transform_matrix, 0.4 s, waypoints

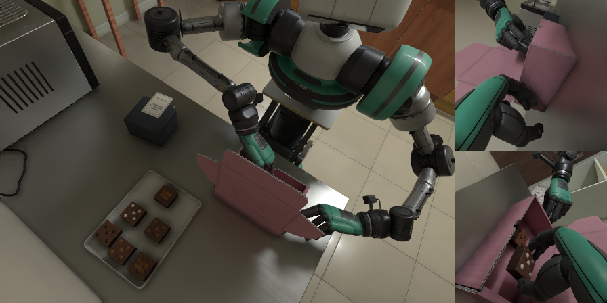R 430 28 977, 40 1 -92, -4 100 0, 41, tips 15 19 124, 24 77 125, 6 74 125, -10 42 58, -22 41 52. L 460 223 935, 63 -33 -70, -4 89 -46, 30, tips 15 -24 124, 24 -69 125, 6 -69 125, -10 -40 66, -22 -39 60. Base. Camera 731 106 1586, -45 -24 -86, -58 81 8
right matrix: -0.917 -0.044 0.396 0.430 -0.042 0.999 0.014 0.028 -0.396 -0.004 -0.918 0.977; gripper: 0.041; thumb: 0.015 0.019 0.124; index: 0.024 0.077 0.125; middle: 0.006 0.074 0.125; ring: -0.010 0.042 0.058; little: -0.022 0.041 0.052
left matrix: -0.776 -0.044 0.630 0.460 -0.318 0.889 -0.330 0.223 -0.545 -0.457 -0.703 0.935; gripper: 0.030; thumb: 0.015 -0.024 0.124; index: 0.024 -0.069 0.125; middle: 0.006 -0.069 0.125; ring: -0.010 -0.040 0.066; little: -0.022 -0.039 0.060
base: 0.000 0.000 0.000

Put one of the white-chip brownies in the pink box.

right matrix: -0.912 -0.085 0.400 0.429 -0.076 0.996 0.038 0.033 -0.402 0.005 -0.916 0.928; gripper: 0.027; thumb: 0.016 0.025 0.123; index: 0.023 0.073 0.125; middle: 0.006 0.074 0.124; ring: -0.011 0.042 0.057; little: -0.021 0.041 0.052
left matrix: -0.775 -0.047 0.630 0.460 -0.320 0.889 -0.327 0.223 -0.545 -0.455 -0.704 0.936; gripper: 0.031; little: -0.021 -0.039 0.060
